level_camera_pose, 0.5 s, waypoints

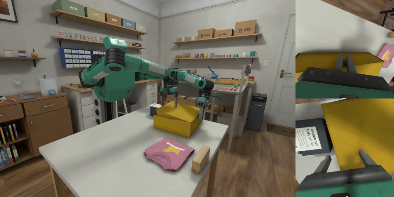R 146 279 920, 4 100 -4, 82 -6 -57, 90. L 330 330 810, -18 94 -30, -55 -35 -76, 12. Base. Camera 401, 0 25 97, 100 0 0
R536570480504600496582494443090 L583582453482594470445465424012 B500500500

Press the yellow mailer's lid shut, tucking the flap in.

R536573480502600498582498443090 L583583452
